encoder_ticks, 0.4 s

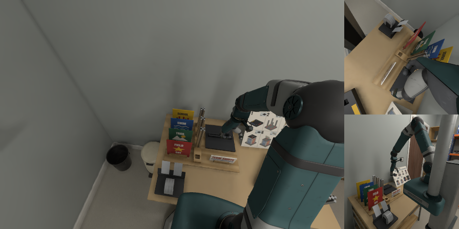R joints -4 23 116 42 -86, 473 -1 298, 1 -60 -80, -1 80 -60, 31, tips 16 21 124, 22 66 95, 5 69 100. Torso joints 789. Base. Head 18 50. Camera 13 197 937, 61 20 -77, 30 -95 0
1998,2304,3363,2526,1065,31,16,21,124,22,66,95,5,69,100,789,0,0,2048,2250,2616

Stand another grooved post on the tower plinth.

1847,2388,3227,2577,1148,31,15,21,124,22,66,95,5,69,100,789,0,0,2048,2250,2616
